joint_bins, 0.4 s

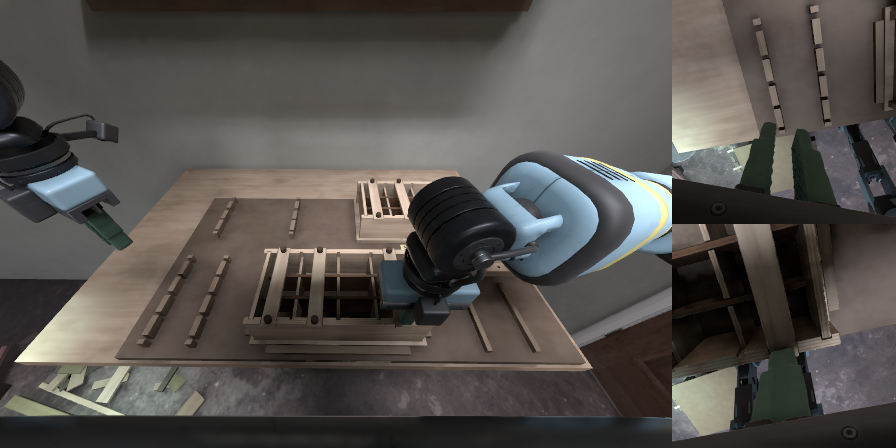R joints 113 35 -85 134 -85 93 -80, 319 -113 1010, 1 0 -100, -1 -100 0, 0. L joints 124 69 -81 118 104 -106 26, 399 344 1108, 0 0 -100, -42 -91 0, 16. Torso joints 452. Base. Head 0 45. Camera 168 0 1369, 71 0 -71, 0 -100 0

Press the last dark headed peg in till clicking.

125 129 118 128 118 121 126 0 129 127 128 126 128 127 128 37 127 128 128 128 128 128
